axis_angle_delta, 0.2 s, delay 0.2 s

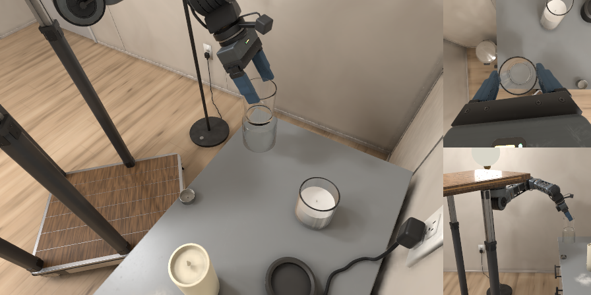R 710 -300 194, 38 -28 -88, -59 -80 0, 78. Camera 579 -797 597, 3 64 -77, 98 -16 -9

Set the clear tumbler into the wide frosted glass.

position: 0.1 -0.1 -5.5; gripper: 6.8
